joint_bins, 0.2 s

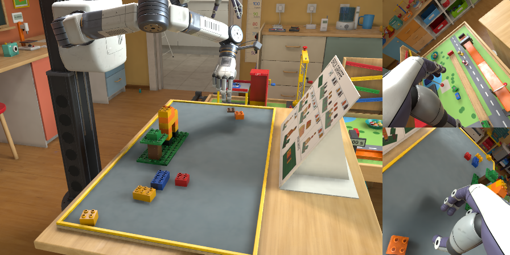R joints 103 9 -120 67 -89 100 -38, 627 -147 108, 0 -1 -100, 0 -100 1, 44, tips 15 17 124, 23 76 125, 7 76 126, -10 40 66, -22 39 59. L joints 101 62 -68 107 78 -92 42, 538 301 337, 0 0 -100, -100 0 0, 96, tips 15 12 123, 21 -106 124, 4 -106 125, -13 -107 122, -28 -104 102. Torso joints 614. Camera 807 -1339 517, -24 88 -40, 97 25 -1

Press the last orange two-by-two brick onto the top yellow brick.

117 111 126 108 113 110 97 116 128 128 128 128 128 128 128 128 128 128 128 128 128 128 128 128 128 128 128 128 128 128 255 128 128 128 128 128 128 128 128 128 128 128 128 128 128 128 128
